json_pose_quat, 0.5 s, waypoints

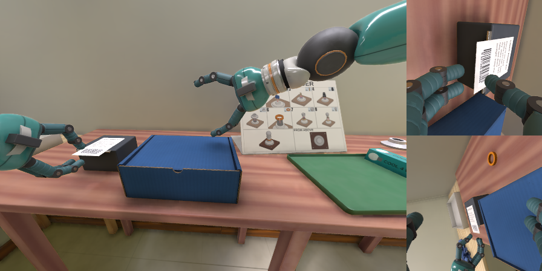R 561 1 188, 47 76 -44, -23 -37 -90, 120, tips 0 -69 145, 12 67 147, -12 68 147. L 474 320 92, 76 -3 -65, 65 -2 76, 23, tips 0 21 146, 12 -19 146, -12 -19 147. Base. Head 2 22. Camera 201 3 256, 93 3 -38, 4 -100 0
{"right": {"position": [0.561, 0.001, 0.188], "rotation": [0.510, -0.816, 0.232, -0.144], "gripper": 0.120, "thumb": [0.000, -0.069, 0.145], "index": [0.012, 0.067, 0.147], "middle": [-0.012, 0.068, 0.147]}, "left": {"position": [0.474, 0.320, 0.092], "rotation": [0.305, 0.652, 0.630, 0.291], "gripper": 0.023, "thumb": [0.000, 0.021, 0.146], "index": [0.012, -0.019, 0.146], "middle": [-0.012, -0.019, 0.147]}, "base": [0.000, 0.000, 0.000], "head": [0.036, 0.386]}

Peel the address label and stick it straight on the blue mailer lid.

{"right": {"middle": [-0.012, 0.067, 0.147]}, "left": {"position": [0.503, 0.323, 0.085], "index": [0.012, -0.020, 0.147]}}
